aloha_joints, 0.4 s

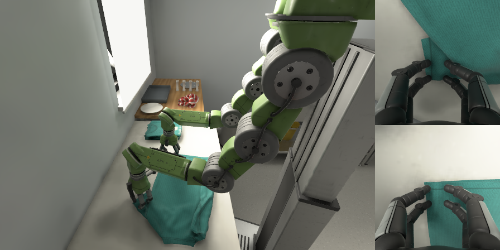R joints -13 18 -2 75 144 111 -32, 510 -101 16, 0 0 -100, -99 -16 0, 25, tips 18 -21 146, 18 20 146, -18 21 146, -18 -21 146. L joints 0 12 2 78 33 -111 10, 507 212 17, 3 5 -100, -90 43 0, 24, tips 18 20 146, 18 -20 146, -18 -20 146, -18 20 146. Torso joints 823. Base. Camera 158 609 711, 28 -80 -53, -94 -33 1
[0.002, 0.214, 0.038, 1.365, 0.576, -1.935, 0.180, 0.19, 0.018, 0.020, 0.146, 0.018, -0.020, 0.146, -0.018, -0.020, 0.146, -0.018, 0.020, 0.146, -0.223, 0.317, -0.038, 1.314, 2.510, 1.937, -0.567, 0.20, 0.018, -0.021, 0.146, 0.018, 0.020, 0.146, -0.018, 0.021, 0.146, -0.018, -0.021, 0.146, 0.823, 0.000, 0.000, 0.000]

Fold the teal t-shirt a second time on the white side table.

[0.006, 0.197, 0.039, 1.379, 0.576, -1.935, 0.178, 0.00, 0.018, -0.008, 0.133, 0.018, 0.018, 0.128, -0.018, 0.019, 0.127, -0.018, -0.018, 0.127, -0.224, 0.296, -0.036, 1.333, 2.508, 1.937, -0.566, 0.00, 0.018, 0.009, 0.132, 0.018, -0.021, 0.126, -0.018, -0.020, 0.124, -0.018, 0.020, 0.124, 0.822, 0.000, 0.000, 0.000]
